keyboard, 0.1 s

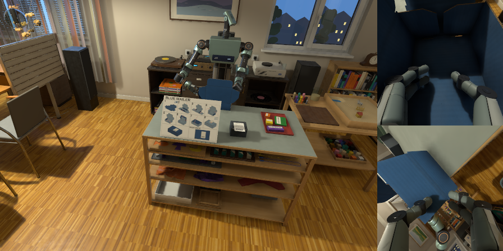R 119 865 1955, 82 43 -37, -11 75 65, 31, tips 0 -24 145, 12 24 147, -12 24 147. L 305 932 1848, -66 75 9, 27 11 96, 42, tips 0 30 145, 12 -30 147, -12 -29 146. Base. Camera 1754, 2 54 84, 100 -3 0

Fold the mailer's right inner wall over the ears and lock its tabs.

R> d1 L> z12
